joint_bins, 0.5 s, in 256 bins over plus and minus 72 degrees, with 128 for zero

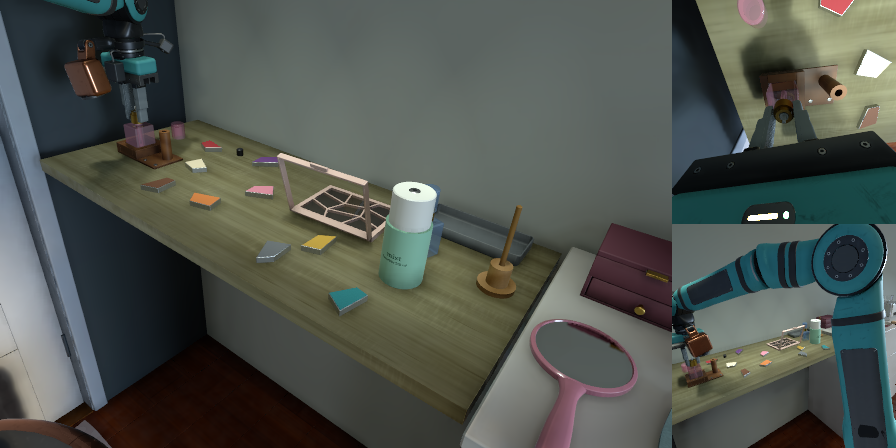R joints -37 6 99 0 75 -158, 583 388 87, 0 0 -100, 25 -97 0, 25. Camera 176 -579 409, 64 58 -50, 70 -71 7

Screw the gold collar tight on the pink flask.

128 128 128 128 128 232 1
